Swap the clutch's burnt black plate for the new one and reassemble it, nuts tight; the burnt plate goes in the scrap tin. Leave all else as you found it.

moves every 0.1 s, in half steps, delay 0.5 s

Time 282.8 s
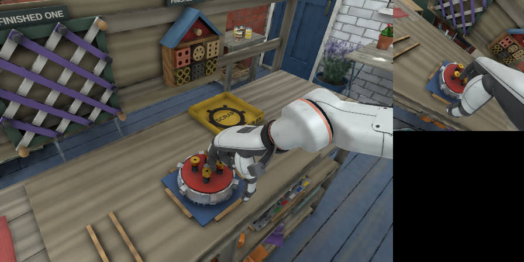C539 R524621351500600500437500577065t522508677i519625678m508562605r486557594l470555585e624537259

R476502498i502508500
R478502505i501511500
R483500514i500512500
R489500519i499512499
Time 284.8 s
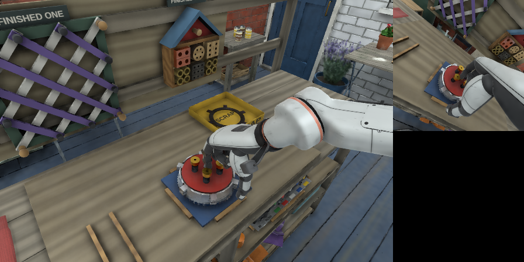C539 R521621354500600500437500577066t522508677i519628677m508562605r486557594l470555585e620535262

R495500478i502497500
R489500478i502500500
R483500480i503503500
R477500484i502506500
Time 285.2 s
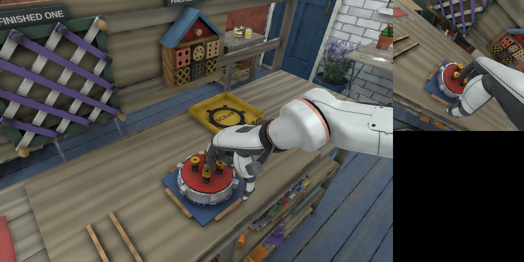C539 R524621352500600500437500578063t522508677i520623678m508562605r486557594l470555585e623537260

R475500490i502508500
R476500498i500510500
R478500508i500511499
R483500514i499513499
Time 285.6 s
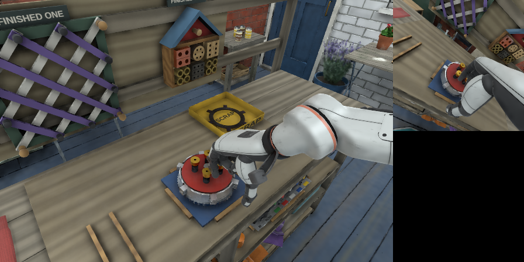C539 R524621348500600500437500578060t522508677i521616678m508562605r486557594l470555585e625537259

R489500519i498513499
R498500524i497511499
R505500525i497510499
R514500527i496509499
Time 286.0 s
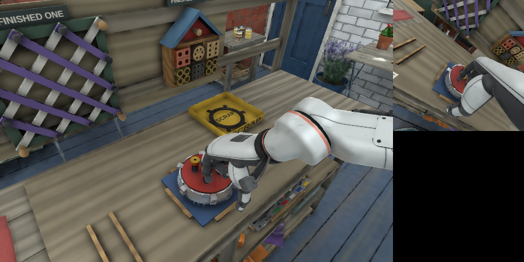C539 R519621346500600500437500577060t522508677i524617679m508562605r486557594l470555585e623536263

R519498527
R517498517i495499499
Ri497495500
Ri498493500
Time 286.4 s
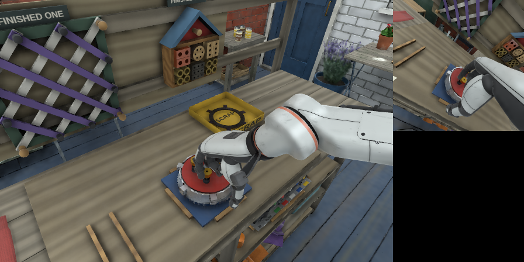C539 R516622348500600499436500577064t522508677i525624678m508562605r486557594l470555585e621535264

Ri500492501
R502500501i501491501
R495498509i502490501
R493496515i502489501
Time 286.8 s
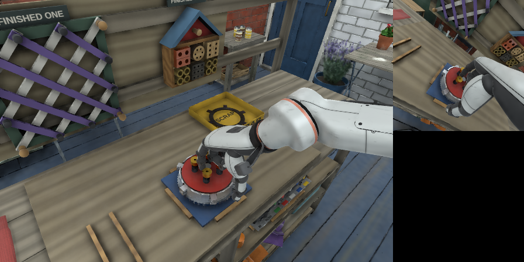C539 R519622353500600499436500577069t522508677i521634677m508562605r486557594l470555585e619535264

R494488513i502491501
R497478510
R493474518
R489474529i500502500
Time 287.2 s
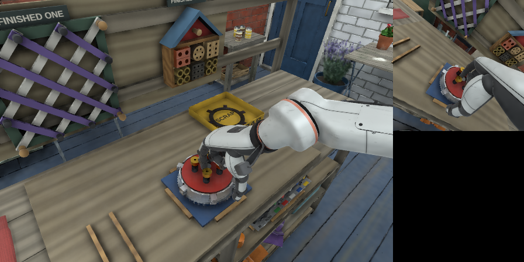C539 R519622353500600500436500577067t522508677i519631677m508562605r486557594l470555585e619535264

R485484540i500504500
R483498543i500504500
R486512533
R493520520
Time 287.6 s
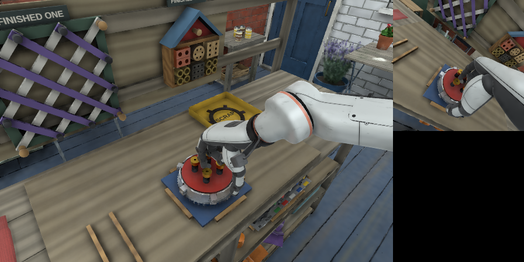C539 R517619356500600500436500577062t522508677i521620678m508562605r486557594l470555585e616534266

R500520510
R500516503
hold
R501502498
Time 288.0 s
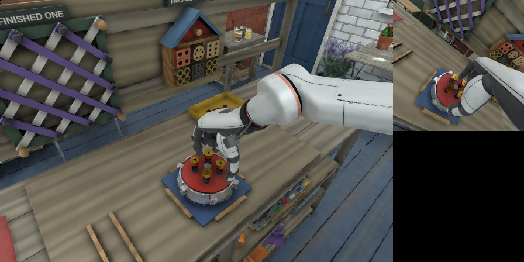C539 R514616363500600499436501577064t522508677i521624678m508562605r486557594l470555585e611533270

hold
hold
hold
R505500491
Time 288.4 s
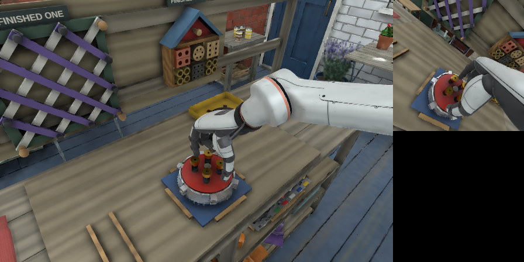C539 R513620366500600499436500577064t522508677i521624678m508562605r486557594l470555585e608533273

R508500484
R513498482
R514498486
R513498485
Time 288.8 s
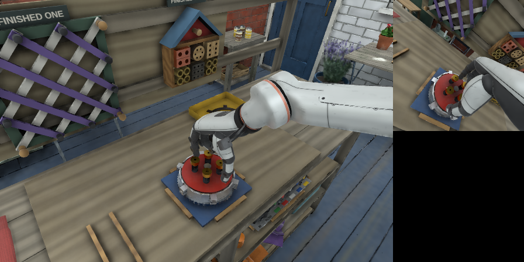C539 R513621366500600500436500577064t522508677i521624678m508562605r486557594l470555585e609533273

R510500482i501495500
R505500478
R498500477i502494500
R489500475i503495501
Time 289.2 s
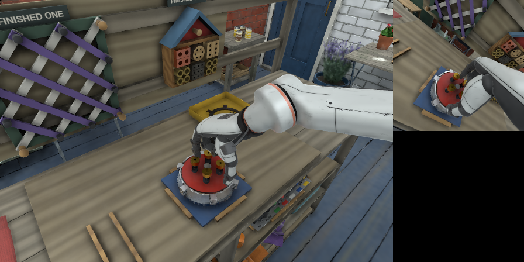C539 R515621363500600500437500577066t522508677i521628678m508562605r486557594l470555585e611533270

R481500476
R474500481i505500501
R470502486i505505501
R474502497i503508500
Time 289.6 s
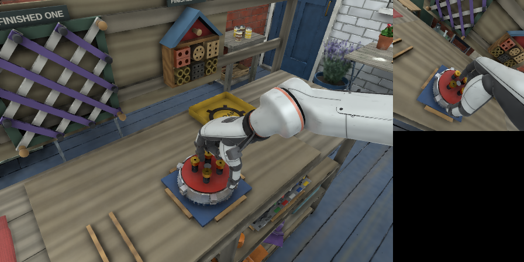C539 R517621360500600500437500578064t522508677i519625677m508562605r486557594l470555585e614534268

R478500505i502510500
R483500514i501512499
R489500519i499511499
R498500522i499509499
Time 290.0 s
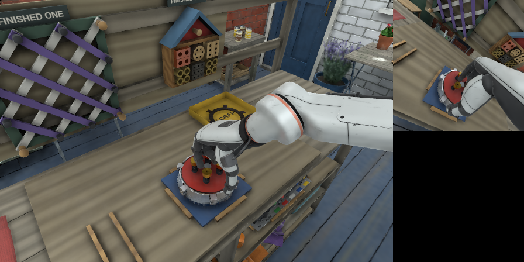C539 R513620356500600500438500578060t522508677i522615678m508562605r486557594l470555585e615534268

R506498524i498507500
R514498524
R519500521i497500500
R524500515i497497500
